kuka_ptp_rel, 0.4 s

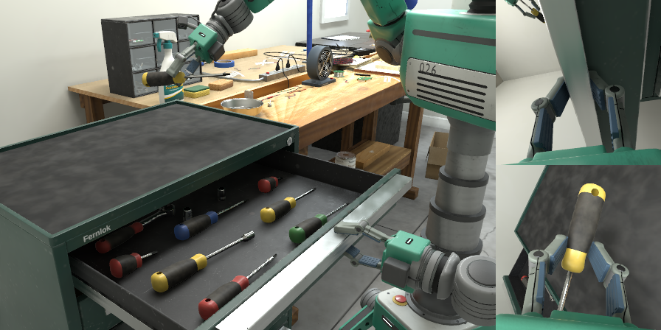R joints 145 -9 -11 93 -84 21 -36, 709 -258 259, 77 17 -61, -40 -61 -68, 29. L joints 36 56 129 94 -15 -33 -15, 574 242 67, 46 -89 2, 1 -2 -100, 19. Torso joints 293. Base. Camera 974 762 465, -37 -84 -39, -91 41 -1

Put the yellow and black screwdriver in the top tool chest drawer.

R: PTP_REL {A1 3.75, A2 0.30, A3 7.34, A4 5.89, A5 4.44, A6 7.20, A7 -4.46}
R: GRIP(0.0)
L: PTP_REL {A1 0.01, A2 -0.03, A3 -0.02, A4 -0.05, A5 -0.01, A6 -0.01, A7 0.00}
L: GRIP(0.0)
